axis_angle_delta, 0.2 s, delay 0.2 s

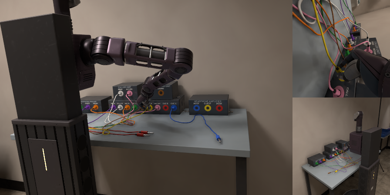R 418 -186 43, 57 -14 -81, 21 98 -3, 3, tips 6 27 104, 13 48 105, 6 38 53, -9 36 47, -19 35 43. Base. Camera -800 -664 363, 91 36 -19, 35 -93 -8

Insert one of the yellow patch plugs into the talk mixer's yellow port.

position: 1.1 0.1 0.0; rotation: -0.19 -0.98 -0.08 5.9; gripper: 0.0; thumb: 0.1 1.5 -0.6; index: 0.3 -1.4 -0.6; middle: 0.0 0.0 0.1; ring: 0.0 0.0 0.0; little: 0.1 0.0 0.1
